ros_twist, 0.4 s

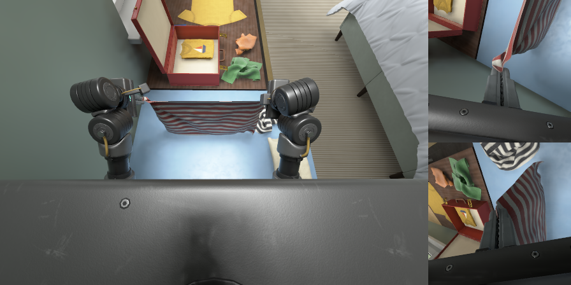R 489 -182 1116, 57 4 -82, -82 3 -56, 2. L 493 259 1116, 56 -8 -82, -83 -5 -56, 2. Base. Head 0 66. Camera 109 -1 1618, 41 0 -91, 0 -100 0

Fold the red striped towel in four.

right_twist: {linear: {x: -0.081, y: 0.002, z: -0.077}, angular: {x: 0.00, y: 0.20, z: 0.02}}
right_gripper: {position: 0.000}
left_twist: {linear: {x: -0.082, y: 0.001, z: -0.074}, angular: {x: 0.02, y: 0.21, z: -0.02}}
left_gripper: {position: 0.000}
cmd_vel: {linear: {x: 0.000, y: 0.000}, angular: {z: 0.000}}
head: {pan: 0.00, tilt: 0.00}
